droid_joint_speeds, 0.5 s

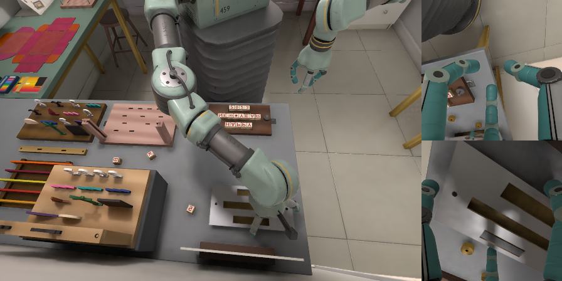R joints 83 21 -97 46 -109 86 -60, 669 -201 29, 7 12 -99, -50 -86 -13, 142, tips 0 -82 147, 71 41 146, -71 41 147. L joints 92 34 -97 127 -124 101 137, 380 120 109, 0 0 -100, 25 97 0, 39, tips 0 27 147, 24 -13 147, -23 -14 147. Torso joints 345. Base. Camera 719 -359 640, -47 16 -87, 43 90 -7

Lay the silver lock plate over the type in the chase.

[0.00, 0.00, 0.00, 0.00, 0.00, 0.00, 0.00, 0.13, 0.000, 0.026, 0.001, -0.023, -0.013, 0.000, 0.023, -0.012, 0.001, 0.00, 0.00, 0.00, 0.00, 0.00, 0.00, 0.00, 0.73, 0.000, 0.000, 0.000, 0.000, 0.000, 0.000, 0.000, 0.000, 0.000, 0.000, 0.000, 0.000, 0.000]
